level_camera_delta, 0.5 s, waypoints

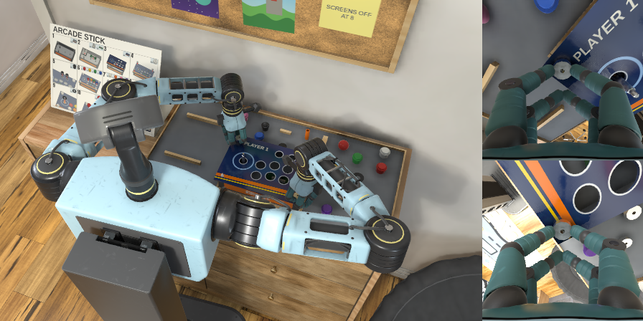R 161 1139 696, 0 100 0, 77 0 64, 17, tips 18 -16 131, 19 17 131, -19 5 127, -19 -5 127. L -40 1139 926, 0 100 0, 36 0 -93, 17, tips 20 16 131, 19 -17 131, -19 -5 128, -19 6 128. Base. Camera 1227, -1 81 59, 100 1 0

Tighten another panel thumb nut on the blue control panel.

R490499495500563500485t500519492i500470484m500485491r500515491 L498499512501577500485t499482493i500526488m500513493r500487493 B500500500
